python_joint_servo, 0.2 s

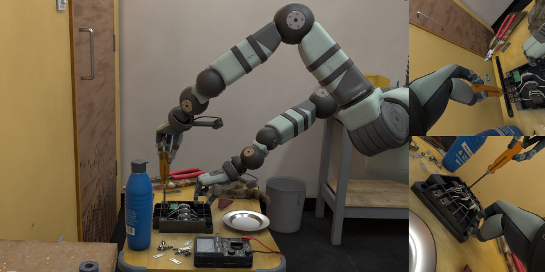R joints 88 -19 61 61 18 21 -59, 523 265 31, 22 22 -95, 64 70 31, 7, tips 13 25 104, 13 51 106, 6 38 53, -9 36 46. L joints 145 11 -34 100 -35 -7 -38, 545 385 194, 10 14 -98, -94 34 -5, 16, tips 13 -25 104, 20 -51 105, 6 -56 105, -9 -36 47. Torso joints 549. Camera -260 1230 566, 61 -75 -26, -77 -63 3
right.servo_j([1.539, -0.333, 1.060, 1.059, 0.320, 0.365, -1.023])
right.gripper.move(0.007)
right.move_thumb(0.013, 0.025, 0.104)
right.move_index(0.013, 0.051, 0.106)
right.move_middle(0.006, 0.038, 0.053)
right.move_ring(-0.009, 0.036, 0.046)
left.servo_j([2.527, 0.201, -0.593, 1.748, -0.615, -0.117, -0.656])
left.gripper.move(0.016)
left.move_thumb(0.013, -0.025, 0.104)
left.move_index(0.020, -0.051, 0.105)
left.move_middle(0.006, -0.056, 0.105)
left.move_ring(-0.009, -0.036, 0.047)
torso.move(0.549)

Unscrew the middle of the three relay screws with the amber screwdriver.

right.servo_j([1.532, -0.336, 1.055, 1.050, 0.316, 0.362, -1.026])
right.gripper.move(0.000)
right.move_thumb(0.015, 0.045, 0.097)
right.move_index(0.018, 0.026, 0.094)
right.move_middle(0.005, 0.038, 0.053)
left.servo_j([2.531, 0.066, -0.541, 1.835, -0.383, -0.004, -0.326])
left.gripper.move(0.002)
left.move_thumb(0.014, -0.042, 0.099)
left.move_index(0.019, -0.047, 0.104)
left.move_middle(0.005, -0.043, 0.099)
